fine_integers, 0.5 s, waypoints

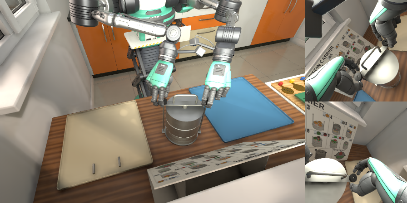R 589 -156 208, 0 0 -100, 65 -76 0, 33, tips 15 23 124, 24 71 126, 6 71 125, -10 41 60, -22 40 55. L 654 -8 207, 1 0 -100, -75 66 -1, 34, tips 15 -22 124, 24 -71 126, 6 -71 125, -10 -41 60, -22 -40 55. Base. Camera 987 -325 624, -68 22 -70, 35 94 -5
58928,-15633,20781,29460,10861,-55,3344,1458,2272,12440,2367,7123,12574,554,7109,12508,-995,4137,6050,-2172,4003,5495,65407,-775,20692,-12941,28510,-92,3422,1491,-2178,12436,2371,-7084,12576,568,-7116,12533,-963,-4114,6044,-2151,-3969,5543,0,0,0

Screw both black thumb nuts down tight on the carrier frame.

58953,-15537,20786,29495,10833,-34,3346,1476,2237,12441,2403,7155,12574,652,7102,12506,-982,3951,6535,-2071,3797,5786,65535,-699,20615,-13019,28539,-118,3482,1512,-2171,12438,2369,-7104,12575,667,-7098,12533,-960,-3982,6606,-2174,-3982,5837,-8,0,3
